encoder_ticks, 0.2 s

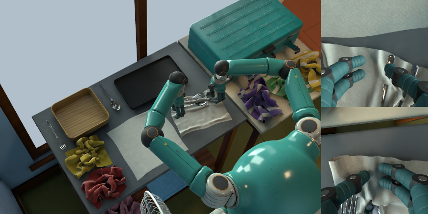R joints 105 56 -70 94 89 -89 -118, 544 -133 797, -2 1 -100, -100 1 2, 12, tips 0 -15 145, 12 14 146, -12 14 146. L joints 112 46 -72 79 -86 95 51, 563 89 823, -10 2 -99, 99 -13 -10, 28, tips 0 23 146, 12 -21 147, -12 -21 147. Torso joints 352. Base. Camera -211 707 2466, 43 -29 -85, -53 -85 2
3248,2684,1249,3116,3065,1036,708,12,0,-15,145,12,14,146,-12,14,146,3326,2566,1226,2948,1073,3128,2630,28,0,23,146,12,-21,147,-12,-21,147,352,0,0,2048

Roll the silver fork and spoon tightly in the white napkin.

3244,2680,1246,3110,3064,1039,704,17,0,-20,148,12,14,147,-12,14,146,3331,2563,1226,2961,1041,3100,2634,26,0,23,146,12,-21,147,-12,-21,147,352,0,0,2048
